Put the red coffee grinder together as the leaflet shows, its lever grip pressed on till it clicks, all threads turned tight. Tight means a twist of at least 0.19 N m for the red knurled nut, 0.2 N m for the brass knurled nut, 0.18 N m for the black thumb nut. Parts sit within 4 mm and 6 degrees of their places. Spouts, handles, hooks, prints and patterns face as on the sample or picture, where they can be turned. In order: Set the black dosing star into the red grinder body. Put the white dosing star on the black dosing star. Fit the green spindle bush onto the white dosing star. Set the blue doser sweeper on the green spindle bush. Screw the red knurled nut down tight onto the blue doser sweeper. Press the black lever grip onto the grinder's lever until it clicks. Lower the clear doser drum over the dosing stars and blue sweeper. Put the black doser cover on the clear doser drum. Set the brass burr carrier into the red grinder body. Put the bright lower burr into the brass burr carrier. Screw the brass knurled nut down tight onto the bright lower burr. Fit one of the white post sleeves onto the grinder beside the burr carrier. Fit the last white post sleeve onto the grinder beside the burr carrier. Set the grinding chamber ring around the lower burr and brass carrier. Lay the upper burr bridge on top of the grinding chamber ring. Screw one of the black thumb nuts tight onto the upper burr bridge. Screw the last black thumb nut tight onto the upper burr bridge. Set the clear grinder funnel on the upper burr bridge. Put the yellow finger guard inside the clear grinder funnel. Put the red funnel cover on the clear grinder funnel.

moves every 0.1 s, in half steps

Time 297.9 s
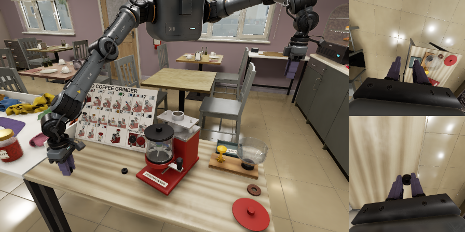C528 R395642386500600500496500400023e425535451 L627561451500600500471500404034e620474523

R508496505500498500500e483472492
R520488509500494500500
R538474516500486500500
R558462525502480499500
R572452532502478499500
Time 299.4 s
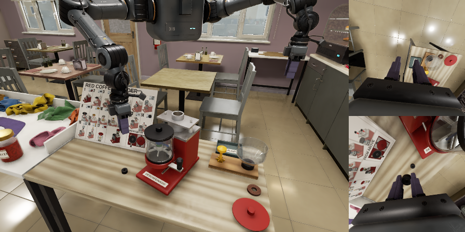C528 R448608409501600500553499415023e403498452 L627561451500600500471500404034e620474523

R579450535500476500500
R579450535503474501500
R582450536503474501500
R582450536500474500500
R579450535500474500500
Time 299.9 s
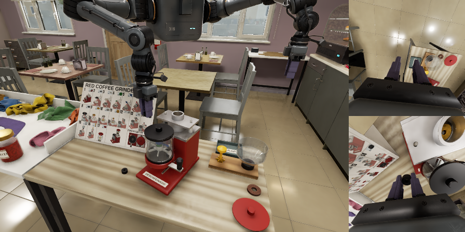C528 R473592420500600500574499433023e410494447 L627561451500600500471500404034e620474523

R579450535500476500500
R576458535502476499500
R562486527502480499500e545486481
R543514520500486500500
R523524509500492500500
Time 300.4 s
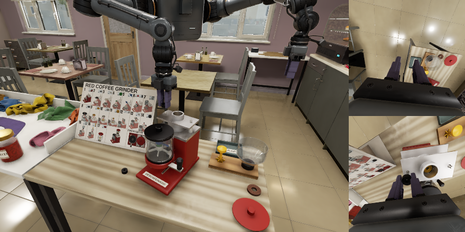C528 R490588428500600500585500447023e423490442 L627561451500600500471500404034e620474523

R507524503
hold
L500500500
R500500500
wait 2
R500502500502500499500
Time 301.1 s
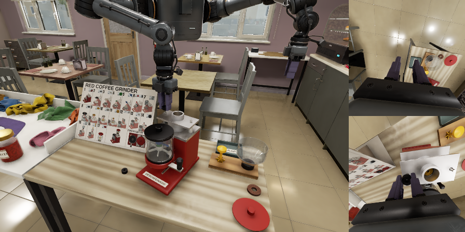C528 R490590428501600500585500448023e424492441 L627561451500600500471500404034e620474523

R503506501504500495500
R503508501505500492500
R502510499
R502510499
R500510500
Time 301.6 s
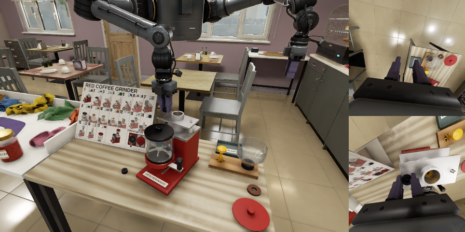C528 R491593428504600503585498448023e423493441 L627561451500600500471500404034e620474523

R500508500
R500508500
R501508502
hold
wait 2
R501500502500500500510
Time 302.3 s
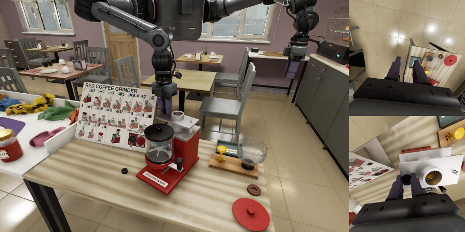C528 R491594427504600502585498448023e423494441 L627561451500600500471500404034e620474523

hold
hold
hold
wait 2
R499502498499500503500
R498502497498500504500
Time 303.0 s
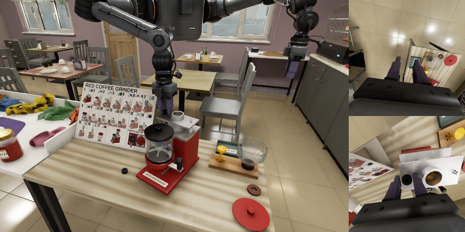C528 R491595428503600502585498448033e424494441 L627561451500600500471500404034e620474523

R498502497498500504500
R497502499496500505500
R497502499
R500502500
hold
